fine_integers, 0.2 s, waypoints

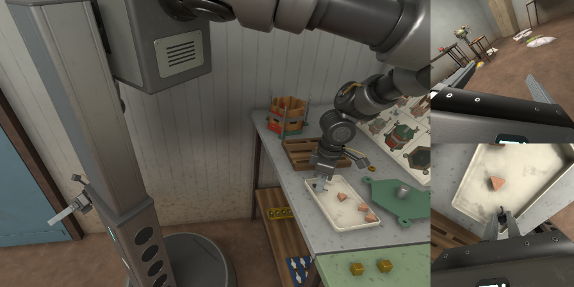R 330 -417 877, 0 0 -100, -97 -25 0, 19. L -285 219 747, -99 -1 -14, 8 77 -63, 110. Base. Camera -263 -580 1422, 57 59 -57, 70 -72 -5
33017,-41730,87742,-24837,19231,79,1872,-28461,21950,74713,-5850,-16389,5206,11000,0,0,0

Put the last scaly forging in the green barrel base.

34518,-40798,90426,-24809,19272,76,0,-28485,21951,74699,-5853,-16392,5208,11000,-20,-1,2
